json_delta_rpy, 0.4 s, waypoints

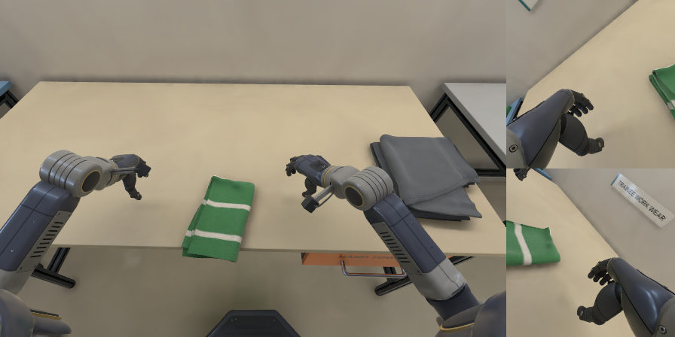R 483 -127 889, 21 10 -97, 85 48 23, 58, tips 15 10 124, 21 83 125, 4 84 125, -13 83 121, -28 86 109. L 468 312 904, 1 -1 -100, -100 -10 -1, 59, tips 15 -10 124, 21 -83 126, 4 -83 125, -13 -84 122, -28 -86 109. Base. Head 0 52. Camera 108 1 1438, 61 0 -79, 0 -100 0

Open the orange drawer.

{"right": {"position": {"x": -3.7, "y": -21.2, "z": -5.0}, "rotation": {"roll": 0.6, "pitch": -0.4, "yaw": -4.4}, "thumb": {"thumb_x": 0.3, "thumb_y": -0.6, "thumb_z": -0.1}, "index": {"index_x": -0.2, "index_y": 0.6, "index_z": 0.2}, "middle": {"middle_x": 0.0, "middle_y": -0.1, "middle_z": 0.0}, "ring": {"ring_x": -0.7, "ring_y": 0.1, "ring_z": 0.4}, "little": {"little_x": 0.1, "little_y": 0.2, "little_z": 0.0}}, "left": {"position": {"x": 11.2, "y": 17.9, "z": -0.1}, "rotation": {"roll": 0.3, "pitch": 0.5, "yaw": 7.2}, "thumb": {"thumb_x": -0.1, "thumb_y": -0.3, "thumb_z": 0.0}, "index": {"index_x": -0.9, "index_y": -0.5, "index_z": -0.5}, "middle": {"middle_x": 0.0, "middle_y": -0.6, "middle_z": 0.0}, "ring": {"ring_x": -0.2, "ring_y": 0.1, "ring_z": 0.3}, "little": {"little_x": -0.1, "little_y": -0.2, "little_z": 0.0}}, "head": {"pan": -0.1, "tilt": 0.0}}
